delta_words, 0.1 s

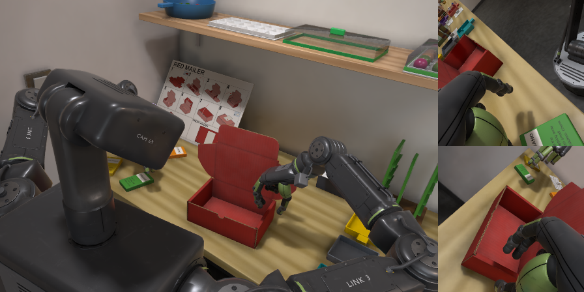R 168 585 714, 0 100 0, -84 0 54, 36, tips 15 21 125, 24 72 125, 6 73 125, -10 40 66, -22 39 60. L -216 616 947, 1 100 0, -65 0 76, 96, tips 15 12 123, 23 -101 126, 7 -106 125, -10 -40 66, -21 -39 59. Base. Camera 715, 3 50 87, 100 -6 0

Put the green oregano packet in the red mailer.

R right 0 tipaway 0 open 1t500500500m500500500r500500500l500500500 L left 21 down 18 away 12 cw 2t500500500i500496498m500500500r500500500l499500500 B500500500
